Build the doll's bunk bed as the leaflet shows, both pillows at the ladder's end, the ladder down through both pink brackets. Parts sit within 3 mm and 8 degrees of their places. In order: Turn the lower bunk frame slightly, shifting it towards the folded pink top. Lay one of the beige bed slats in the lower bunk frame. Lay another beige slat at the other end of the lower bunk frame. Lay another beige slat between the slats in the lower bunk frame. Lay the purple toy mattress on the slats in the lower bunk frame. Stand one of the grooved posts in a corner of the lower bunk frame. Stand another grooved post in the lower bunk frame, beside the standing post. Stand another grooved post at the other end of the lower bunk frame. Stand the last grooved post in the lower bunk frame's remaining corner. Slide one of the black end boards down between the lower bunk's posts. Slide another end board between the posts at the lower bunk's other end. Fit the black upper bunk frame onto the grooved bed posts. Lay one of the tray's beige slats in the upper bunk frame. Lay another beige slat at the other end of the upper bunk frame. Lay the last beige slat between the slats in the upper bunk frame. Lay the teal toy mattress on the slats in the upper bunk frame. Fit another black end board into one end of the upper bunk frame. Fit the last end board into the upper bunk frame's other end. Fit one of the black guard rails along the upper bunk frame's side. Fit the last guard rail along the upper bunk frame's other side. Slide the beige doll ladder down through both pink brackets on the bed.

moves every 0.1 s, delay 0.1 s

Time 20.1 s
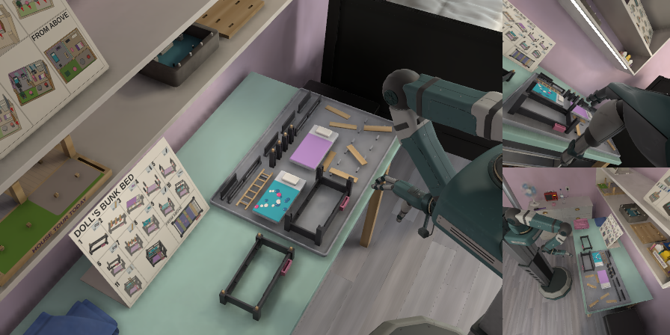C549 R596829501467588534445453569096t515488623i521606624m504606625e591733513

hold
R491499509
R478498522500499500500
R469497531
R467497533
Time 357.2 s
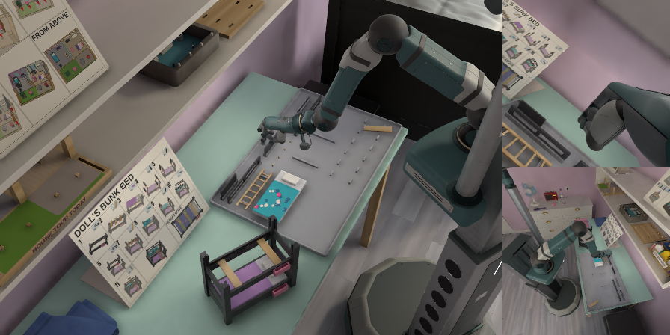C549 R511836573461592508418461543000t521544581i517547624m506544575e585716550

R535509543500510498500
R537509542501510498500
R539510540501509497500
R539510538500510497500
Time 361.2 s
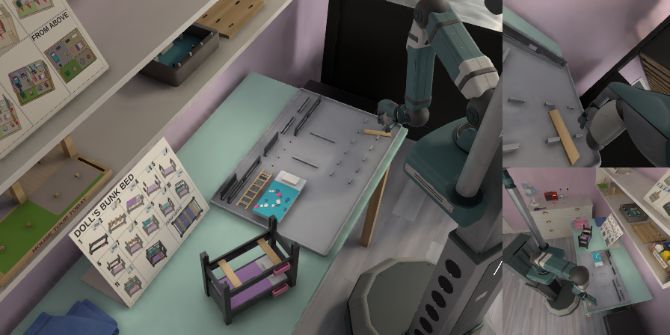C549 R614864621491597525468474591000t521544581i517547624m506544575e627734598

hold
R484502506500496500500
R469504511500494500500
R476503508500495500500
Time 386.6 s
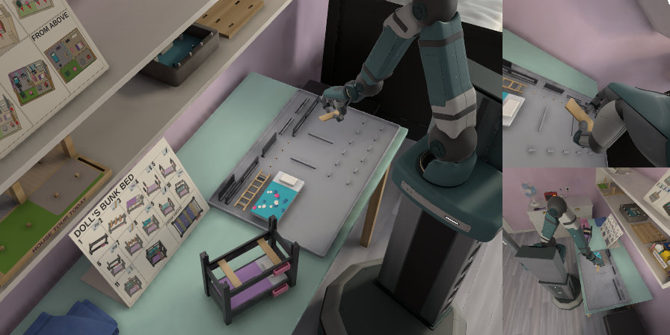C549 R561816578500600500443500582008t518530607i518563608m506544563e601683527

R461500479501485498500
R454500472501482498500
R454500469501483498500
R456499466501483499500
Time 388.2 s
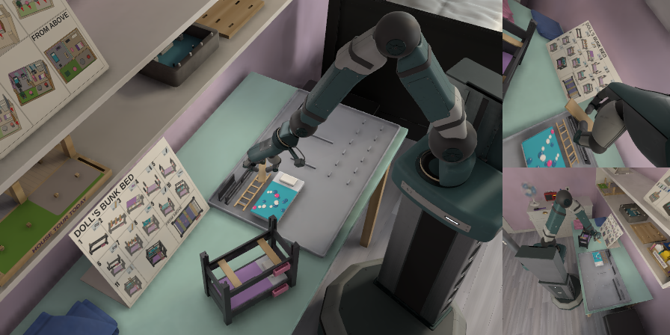C549 R503816515503599514400503499008t518530607i518563608m506544563e577688504

R485499444501485500500
R488500444501485500500
R490500444502485500500
R493500443502485500500
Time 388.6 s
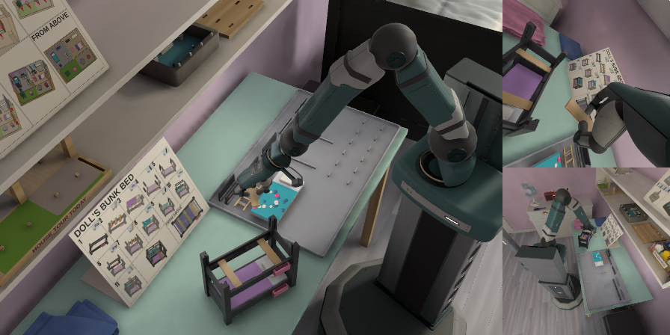C549 R497816493500599516403504477008t518530607i518563608m506544563e574689495

R496500443501485500500
R499501444501486500500
R501504446501486500500
R503512452501488500500
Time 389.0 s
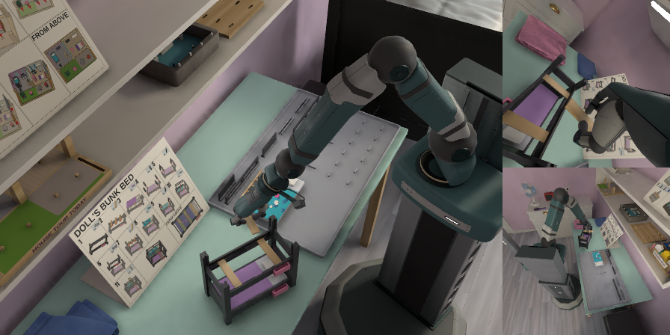C549 R496817470496598519410505457008t518530607i518563608m506544563e572691486

R503521460501490501500
R502530474500494501500
R501535487500497500500
R501537495
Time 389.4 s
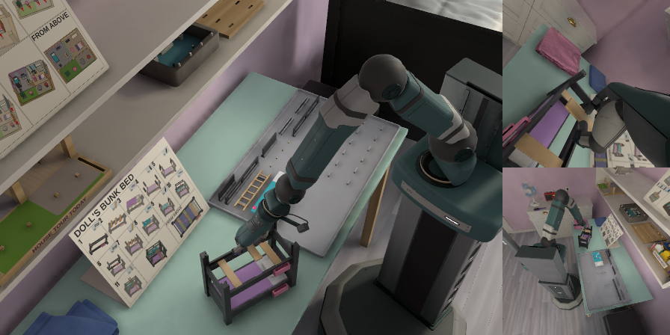C549 R496828459494598520415505448008t518530607i518563608m506544563e565699479

R501534498
R501521499
hold
hold
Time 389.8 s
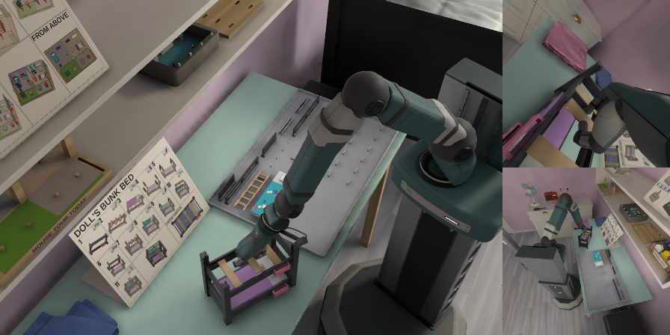C549 R496838459494598519415505448008t518530607i518563608m506544563e559705477

hold
hold
hold
R500503500500500501500
R501506500
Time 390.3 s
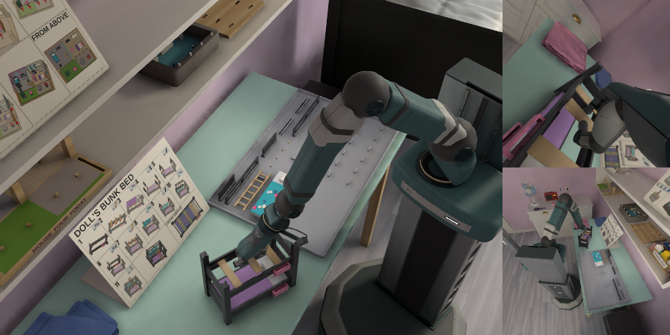C549 R496838459493598519415504448008t518530607i518563608m506544563e559705477

R501507500
R500506500
R500506500
R500507500
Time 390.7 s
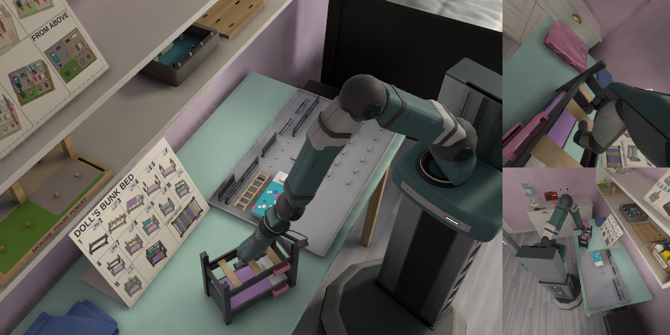C549 R496841459493598519415504448008t518530607i518563608m506544563e557707477

R500507499
R500507499
R500504500
hold
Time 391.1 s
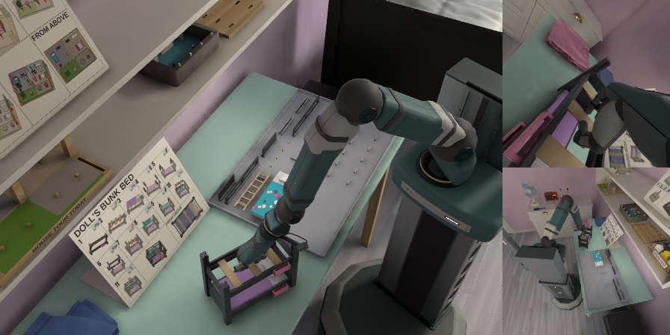C549 R496844459493598519415504448008t518530607i518562608m506544563e556709476

hold
R500501500t499503498i501495498m500501500
Rt500501499i501498499
Rt500499500i500501500m500499500
Rt500496500i500503500m500499500
Rt499494500i499506500
Rt499496500i499506500m500500505
Rm500499507
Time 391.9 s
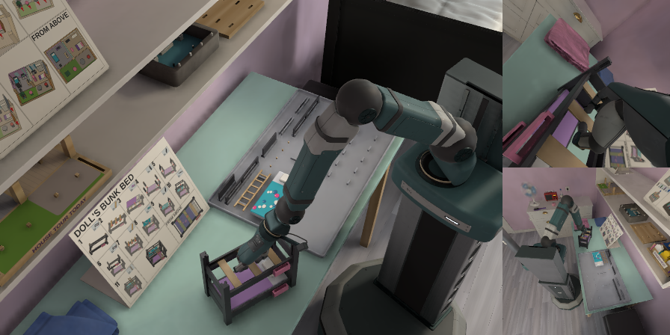C549 R496844459493598519415504448015t517525607i518567608m506544563e556709476

Rm500500508
R500497500m500500506
R500486500
R500473500m500500503
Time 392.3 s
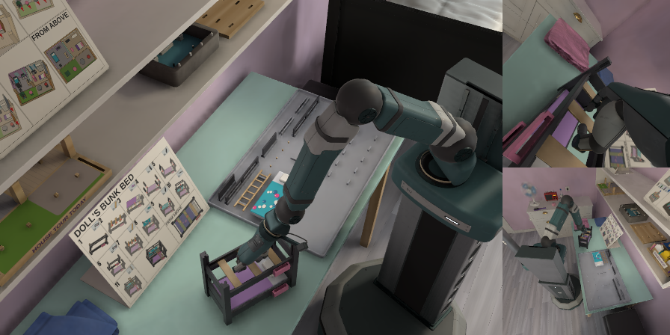C549 R496843459493598519415504448017t517525606i517569608m506543572e557708477

R500462500500500500500
R500455500
R500451500
R500455500
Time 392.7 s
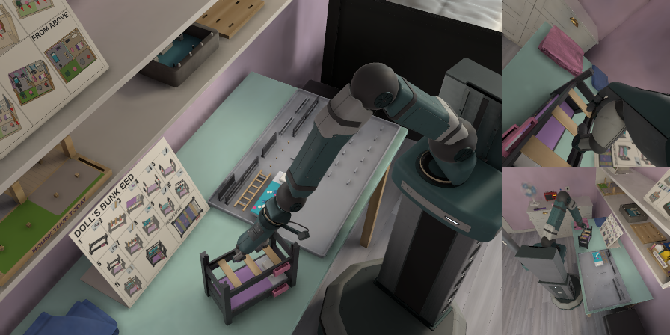C549 R496826459493598519415504448017t517525607i517569608m506543574e568695480

R500472500
hold
R499499500
hold
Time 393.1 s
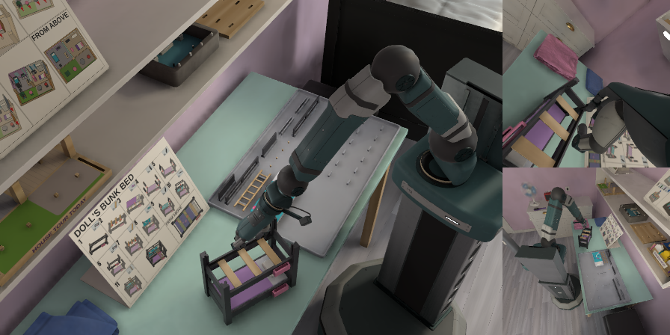C549 R496816458493598519415504448017t517525607i517569608m506543574e573691481

hold
Rt501498504i499503506m500500504
R500501500t501489513i500515515m499501520
Rt500475517i501528516m498522541
